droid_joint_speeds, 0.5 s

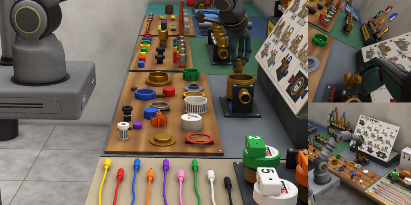R joints 9 36 8 86 38 44 -81, 573 66 923, -1 -1 -100, 59 80 -1, 17, tips 12 22 104, 20 52 105, 5 52 104. Torso joints 530. Base. Camera 389 -1261 1264, -3 95 -32, 100 3 0

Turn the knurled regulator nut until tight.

[-1.75, 0.09, -1.67, 0.25, -0.70, -0.42, 2.73, 0.96, 0.000, 0.000, 0.000, 0.000, 0.000, 0.000, -0.001, -0.003, -0.001, 0.000, 0.000, 0.000, 0.000]
